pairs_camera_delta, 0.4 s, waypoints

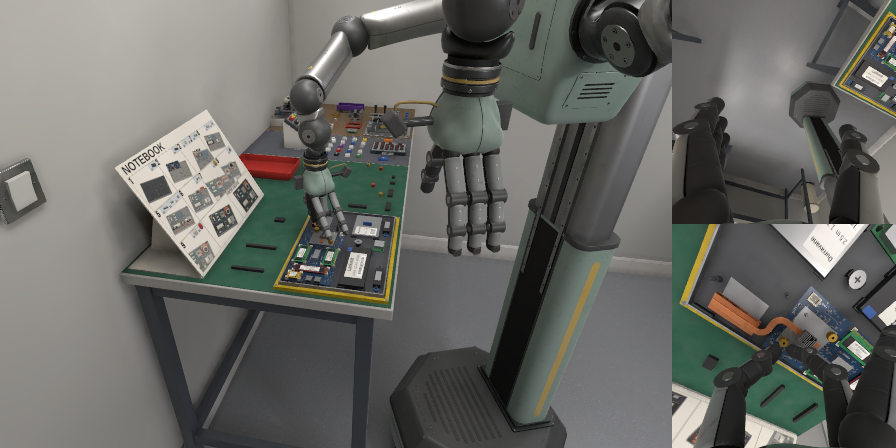R -49 -13 1094, 0 85 52, 52 44 -73, 4, tips 0 -12 145, 23 102 129, 0 10 146, -23 101 130. L 142 -20 535, 0 86 52, -17 -51 84, 126, tips 0 76 145, 23 -74 147, 0 -74 147, -23 -74 147. Base. Camera 620, 0 -85 -52

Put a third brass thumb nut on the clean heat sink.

R: position x=+5 y=-28 z=-3 rotation rx=+0.0 ry=-0.6 rz=-0.4 grip=+5 thumb thumb_x=+0 thumb_y=-4 thumb_z=+0 index index_x=+0 index_y=+0 index_z=+0 middle middle_x=+0 middle_y=+4 middle_z=+0 ring ring_x=+0 ring_y=+1 ring_z=-1 | L: position x=+0 y=+0 z=+0 rotation rx=-0.1 ry=+0.0 rz=+0.0 | base forward=+0 left=+0 turn_left=+0.0
